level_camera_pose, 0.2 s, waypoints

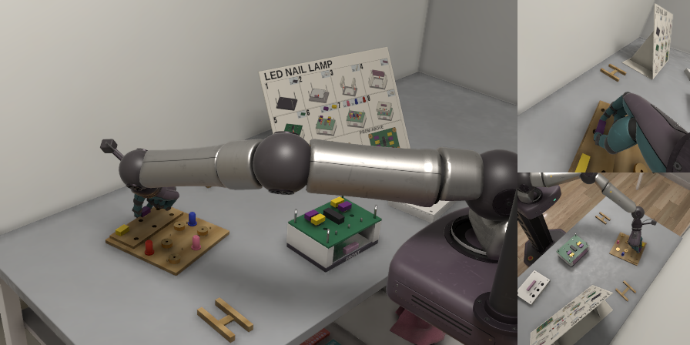R -227 839 1307, -34 91 22, 55 1 83, 13, tips 15 27 124, 15 66 126, 7 45 63, -10 42 56, -22 41 51. Base. Camera 891, 2 49 87, 100 -3 0
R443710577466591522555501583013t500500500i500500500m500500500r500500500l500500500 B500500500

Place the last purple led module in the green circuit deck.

R456702574467591524559500581000t501506499i500493499m500499502r500500502l500500501
